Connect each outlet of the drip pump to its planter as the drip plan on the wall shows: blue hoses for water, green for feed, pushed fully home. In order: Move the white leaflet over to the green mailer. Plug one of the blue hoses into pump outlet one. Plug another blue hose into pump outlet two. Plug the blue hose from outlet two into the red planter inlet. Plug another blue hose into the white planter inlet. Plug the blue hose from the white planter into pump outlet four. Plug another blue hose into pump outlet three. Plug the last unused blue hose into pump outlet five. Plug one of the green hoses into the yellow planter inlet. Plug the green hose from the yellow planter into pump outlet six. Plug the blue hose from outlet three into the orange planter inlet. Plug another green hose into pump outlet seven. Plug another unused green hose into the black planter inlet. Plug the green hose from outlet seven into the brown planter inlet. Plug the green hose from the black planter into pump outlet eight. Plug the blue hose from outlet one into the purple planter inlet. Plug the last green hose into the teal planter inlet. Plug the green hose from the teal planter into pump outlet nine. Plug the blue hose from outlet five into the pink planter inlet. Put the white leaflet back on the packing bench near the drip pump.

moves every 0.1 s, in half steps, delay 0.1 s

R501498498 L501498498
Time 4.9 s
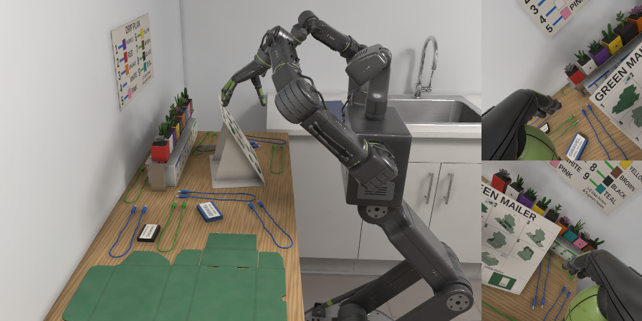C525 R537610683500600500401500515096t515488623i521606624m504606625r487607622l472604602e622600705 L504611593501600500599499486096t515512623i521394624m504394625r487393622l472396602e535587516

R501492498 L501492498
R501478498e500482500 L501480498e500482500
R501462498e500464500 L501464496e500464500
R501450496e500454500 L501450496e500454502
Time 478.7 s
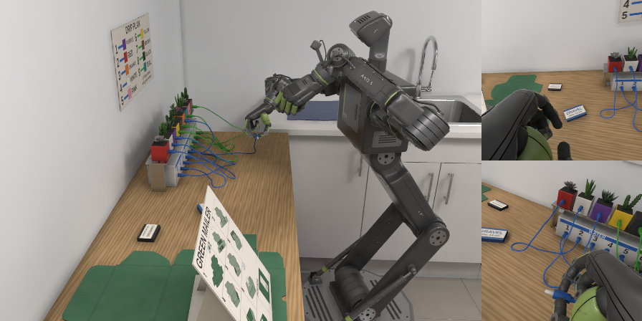C525 R515659644500591458400499498001t518535606i519557608m506545563r490543556l478542551e543635739 L536612570484591539592500539009t517470606i518436607m507456574r490460566l478461559e615603512

R499466601500514498500
R493472602500520500500
R489476601500524500500
R485480602502530500500t501509496i502491495
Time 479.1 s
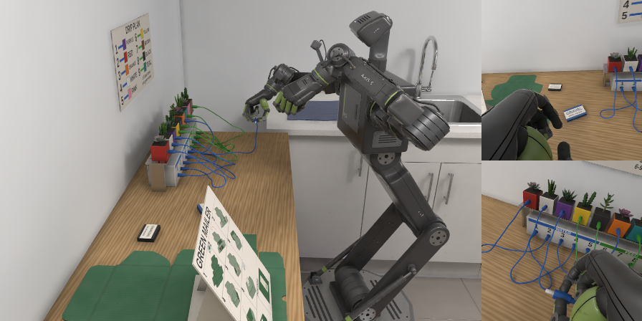C525 R513652666495591458401500512001t518535606i519556607m506545563r490543556l478542551e556631756 L536612570484591539592500539009t517470606i518436607m507456574r490460566l478461559e615603512

R480484601502532500500t501506498i501494497e562480553
R478486600500534500500t501505498i501495498e562476547
R478486600500536500500e556482536
R475488598500536500500e550488529
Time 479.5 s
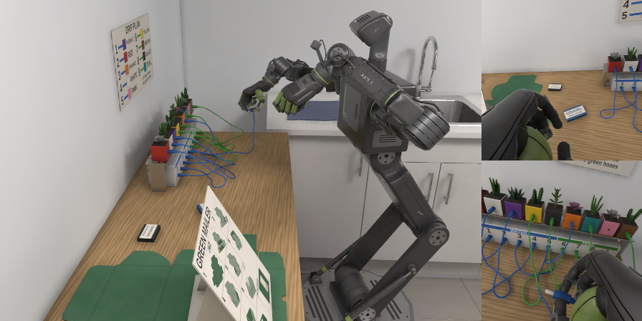C525 R508649688484591461407500537002t518534606i519557608m506545563r490543556l478542551e569627766 L536612570484591539592500539009t517470606i518436607m507456574r490460566l478461559e615603512

R471492597500538500500t500505498
R463496591500544500500
R453504581500548500500
R445514564502550500500t501506498
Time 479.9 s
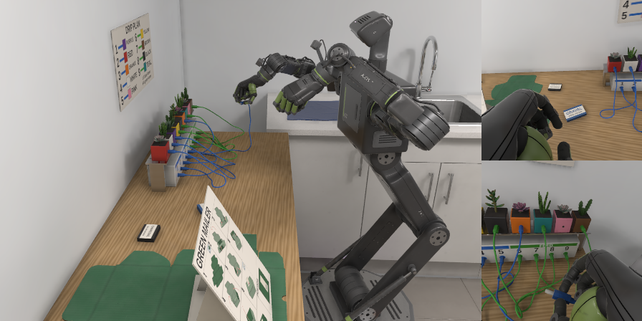C525 R500649709473591467423500564002t518534606i519557608m506545563r490543556l478542551e574626769 L536612571484591539592500539009t517470606i518436607m507456574r490460566l478461559e615603512

R442522550502550500500t501507497i501493496
R438526541500550500500t501508496i501492495
R435528538496550499500t501509496i502491495
R427532531489548496500t501510495i502490494
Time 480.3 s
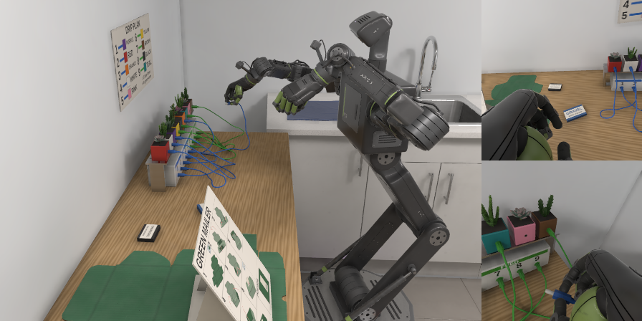C525 R486655719464591479452502588001t518535606i519557608m506545563r490543556l478542551e565630763 L536612570484591539592500539009t517470606i518436607m507456574r490460566l478461559e615603512

R420534529482544494500t501511495e444516455
R419534523480538492500e446510453
R420530517480534494500i502490494e447506451
R428520508487528497500
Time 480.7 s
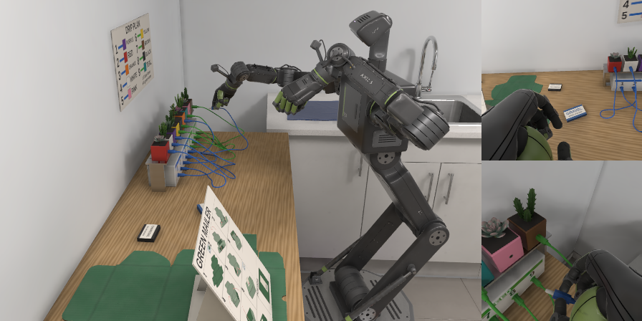C525 R468662725462590477481517597001t518535606i518557608m506545563r490543556l478542551e553632753 L536612571484591539592500539009t517470606i518436607m507456574r490460566l478461559e615603512

R439508504494520499500
R465502500500512502500
R489498498
R502496500500500502500t501509496i502491495
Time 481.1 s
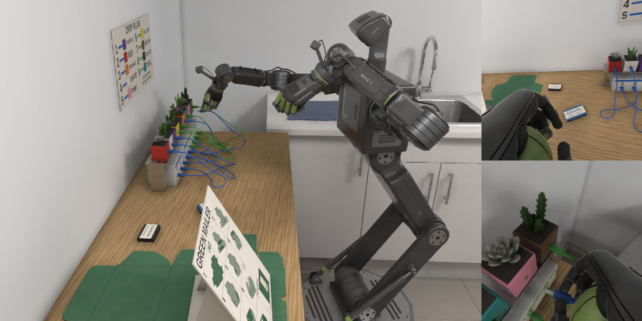C525 R459664726460589480491518598001t518535606i518557608m506545563r490543556l478542551e547633746 L536612570484591539592500539009t517470606i518436607m507456574r490460566l478461559e615603512

Rt501506498i501494497
R500498500500500500500t501505498i501495497
R487500499500510498500
R473500498499520494500
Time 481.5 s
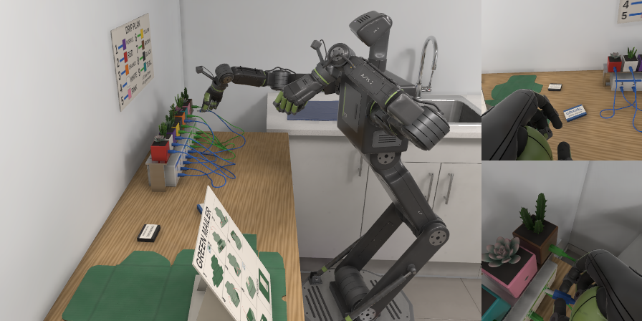C525 R458664726460589480494519598001t518535606i518557608m506545563r490543556l478542551e546633744 L536612571484591539592500539009t517470606i518436607m507456574r490460566l478461559e615603512

R469502497500524492500
R470500497500522492500
R479498499
R488496501500504500500
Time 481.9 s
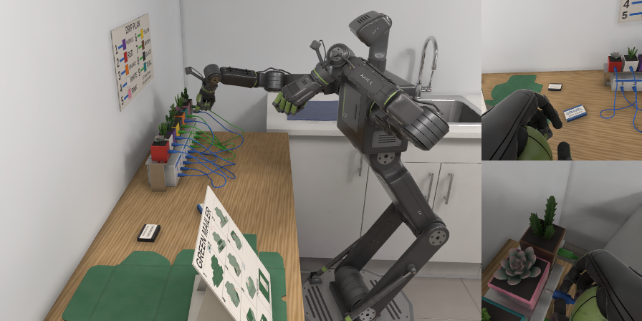C525 R452665725462592486509519598001t518534606i518557608m506545563r490543556l478542551e539630733 L535612570484591539592500539009t517470606i518436607m507456574r490460566l478461559e615603512

R496492501
R500488498
R498498500t500506497i501494497
R499508502t500505497i501495497
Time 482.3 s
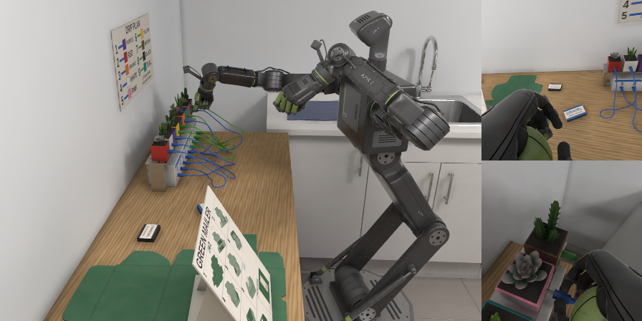C525 R451664725462591486509519598001t518535606i518557608m506545563r490543556l478542551e538630732 L536612570484591539592500539009t517470606i518436607m507456574r490460566l478461559e615603512

R498506500500502500500
R496496501i501494497
Rt501507498i501493497
Rt501508497i501492496
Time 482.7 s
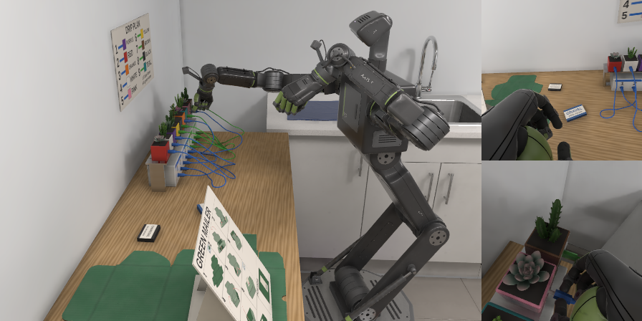C525 R450664726462591486510519598001t518535606i518557608m506545563r490543556l478542551e537630731 L536612570484591539592500539009t517470606i518436607m507456574r490460566l478461559e615603512

Rt502509496i502491495
Rt502509495i502490494
R498498499t502513493i503487492
R495498497500506500500t503520488i504481487m500500501r500500501
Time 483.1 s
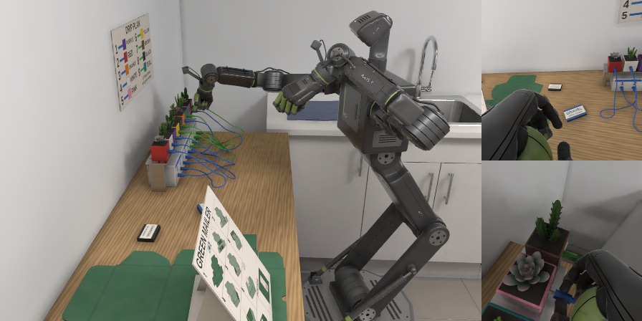C525 R450664725462591486510519598001t518535606i518557608m506545563r490543556l478542551e537630731 L536612570484591539592500539009t517470606i518436607m507456574r490460566l478461559e615603512

R491496498500512500500t503522486i505479485
R489496498500512500500t504523486m501500500
R489496498500508500500i505478484m500500499r500500499
R487496499500504502500
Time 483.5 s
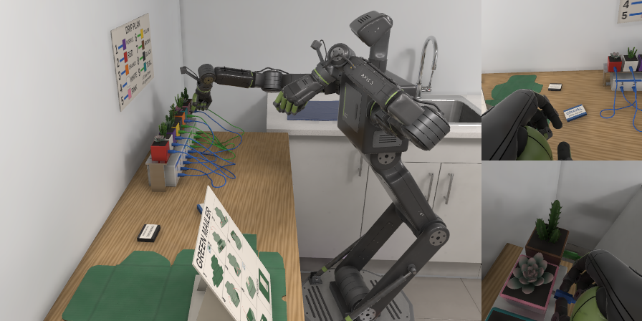C525 R449664725461592489518519596000t517536606i518557608m507545563r490543556l478542551e535629726 L536612570484591539592500539009t517470606i518436607m507456574r490460566l478461559e615603512

R485498497
R481498498
R481496496
R483496496
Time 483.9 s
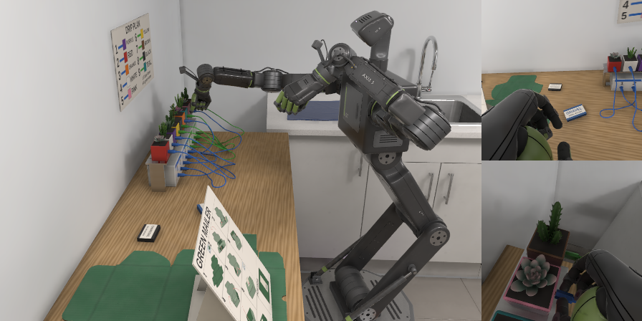C525 R448664725461591490519519596000t516537606i518558608m506545563r490543556l478542551e534628724 L536612570484591539592500539009t517470606i518436607m507456574r490460566l478461559e615603512

R487494495
R486492493
R487492495
R496494499500492502500
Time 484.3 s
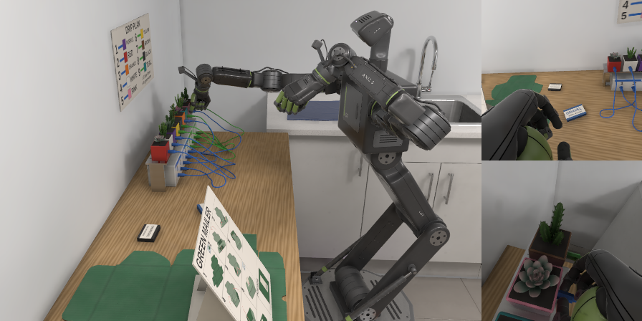C525 R448664725461592490520519596000t515537606i518558609m506545563r490543556l478542551e534628723 L536612571484591539592500539009t517470606i518436607m507456574r490460566l478461559e615603512

R503496503500488500500t504517490i504481488
R505496503500490500500t501506497i501493497
Rt499499500i500501500
Rt499497500i499503500
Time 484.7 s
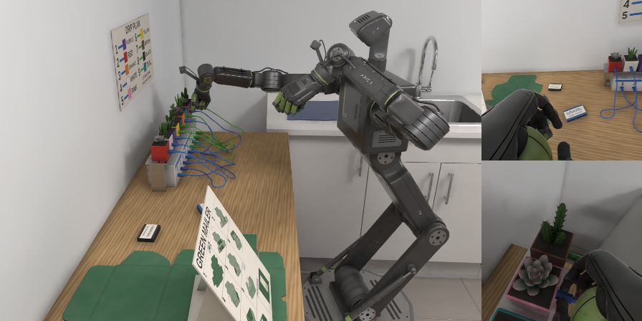C525 R448664726461591488514519597001t516536606i518558609m506545563r490543556l478542551e536629728 L536612570484591539592500539009t517470606i518436607m507456574r490460566l478461559e615603512

Rt499495500i499505500
R502498500t501493501i499506499m500499505r500498504l500498504
Rt502496500m500499506r500499504l500499503
Ri500501499m500500507r500498507l501498506
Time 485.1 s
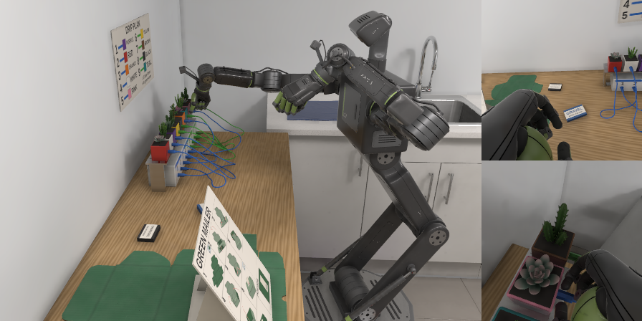C525 R448664725461591488513519597010t516530607i517565608m506544567r490541559l478540554e535629727 L536612570484591539592500539009t517470606i518436607m507456574r490460566l478461559e615603511

Rm500500506
R508494500499496502500t501500500m500500505r500500503l500500503
R515488501499494506500m500500502r500500502l500500502
R518486500502492508500m500500502r500500502l500500502
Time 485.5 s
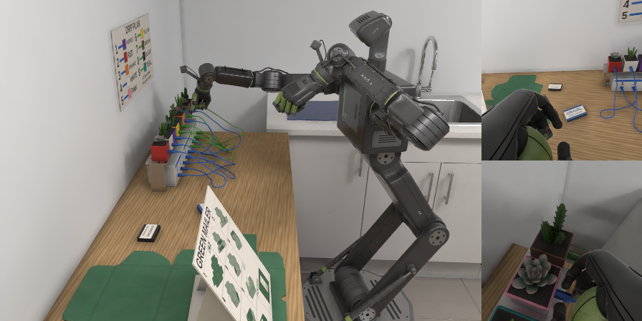C525 R449663725460591487511519598010t517530606i518565608m506544573r490541564l478539558e537630731 L536612570484591539592500539009t517470606i518436607m507456574r490460566l478461559e615603512

R518486500502492508500
R512492499r500500501
hold
hold
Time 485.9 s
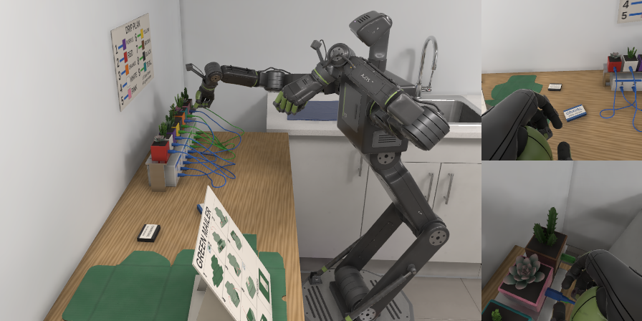C525 R451661725457589486507519598010t517530606i518565608m506544574r490540566l478539559e539631735 L536612570484591539592500539009t517470606i518436607m507456574r490460566l478461559e615603512

hold
R502496501
R518488500500494502500e511496520
R547478499502488501500e527498545
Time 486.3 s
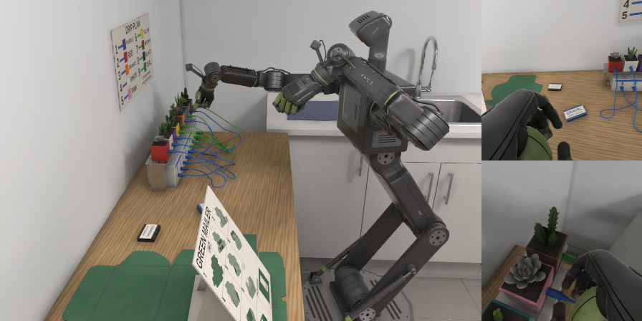C525 R452661725457589485505518598010t517530606i518565608m506544574r490540566l479539559e540630736 L536612570484591539592500539009t517470606i518436607m507456574r490460566l478461559e615603512

R574478499506478501500e544502566
R594492497511468502500e559508577
R601502495517464502500e569508578
R603506495519462502500
